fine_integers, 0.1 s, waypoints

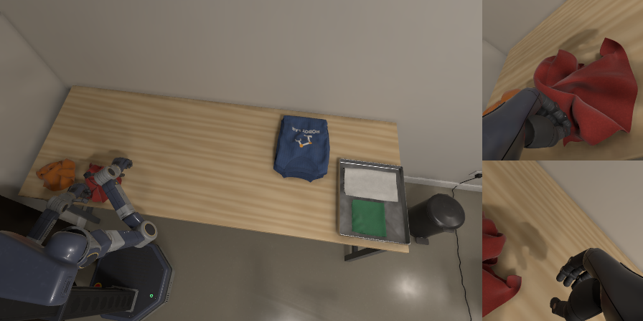R 505 -72 113, 0 0 -100, 98 21 0, 26, tips 15 27 124, 21 67 125, 4 67 125, -12 68 122, -27 70 109. L 378 121 15, 1 0 -100, -98 -20 -1, 0, tips 15 -46 124, 21 -54 125, 5 -47 125, -13 -47 122, -28 -49 110. Base. Camera 34 -773 1460, 42 7 -91, 15 -99 -1
50543,-7166,11282,19759,24411,-8,2571,1505,2656,12413,2122,6740,12502,432,6715,12497,-1245,6759,12190,-2741,7025,10922,37841,12126,1532,-24305,19820,-57,0,1454,-4589,12421,2071,-5354,12516,451,-4720,12532,-1274,-4718,12176,-2800,-4897,10952,0,0,0

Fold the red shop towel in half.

50598,-7162,11330,19726,24500,69,2540,1517,2642,12398,2126,6735,12502,429,6707,12500,-1248,6753,12193,-2726,6994,10918,37728,12180,1139,-24319,19831,51,84,1582,-5687,12027,2018,-4885,12353,481,-4309,12319,-1272,-4761,12172,-2791,-4893,10952,4,4,-1
